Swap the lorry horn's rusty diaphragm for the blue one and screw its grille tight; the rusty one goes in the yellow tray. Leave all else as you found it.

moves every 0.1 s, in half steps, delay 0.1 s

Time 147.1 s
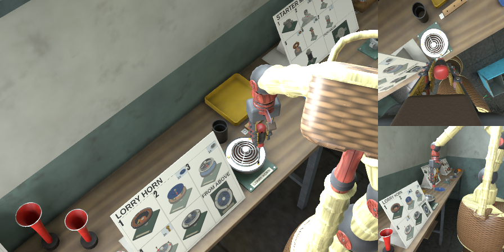C555 R533826463500600500597500523030e576694390

hold
R502502499
R502506501
hold
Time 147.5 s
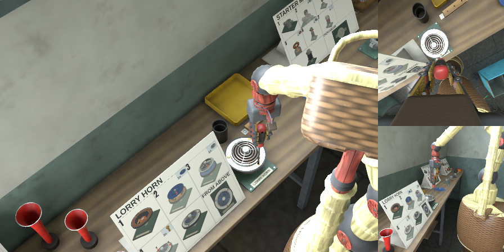C555 R533827463500600500597500523030e576694391

R504498499
hold
hold
R503498497502456499500
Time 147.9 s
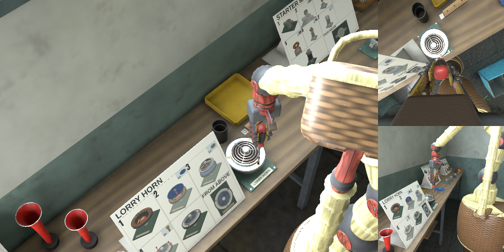C555 R533827463500600500597500523030e576694391

R501498498501412498500
R502498499501394498500
R504498499499394498500
R504498499500394500500
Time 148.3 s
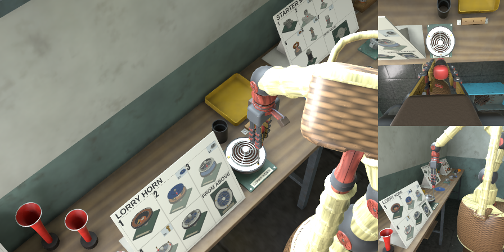C555 R533827463500600500558500581030e575694391

R504498499502392499500
R504498499501392498500
R504498499501392498500
R504498499501392498500
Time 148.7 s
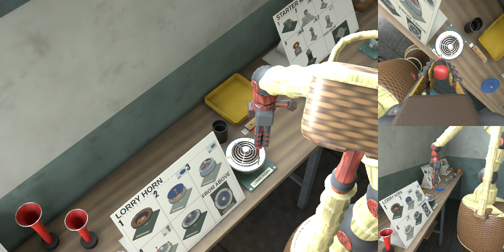C555 R533827463499600500482500598030e576694391

R504498499501392498500
R504498499501392498500
R504500499501392498500
R504500499502394499500
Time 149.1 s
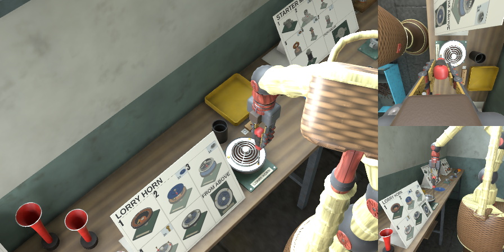C555 R533827463500600499416500555030e575694391

R504500499502394499500
R504500499502392499500
R502498499502400499500
R502494499502442499500
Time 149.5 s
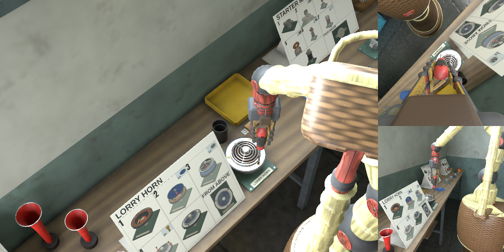C555 R533827463500600499402499481030e575694391

R502488499502494499500
R504486499502548499500
R504490499502586499500
R501496498500602500500
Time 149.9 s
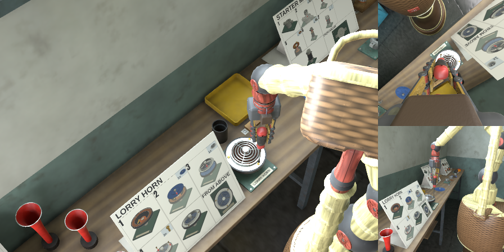C555 R533826463500600500400500507030e576694390

R501498498501606502500
R502498499501606502500
R504496499500606500500
R504496499500606500500
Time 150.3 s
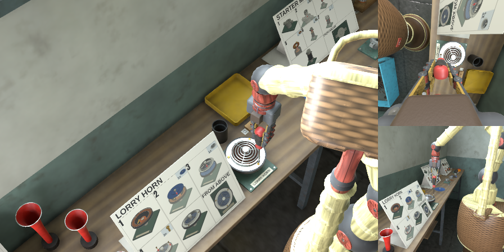C555 R533826463500600500427500569030e576694390

R502496499500604500500
R501496498500604500500
R502496499501606502500
R502498499501606502500
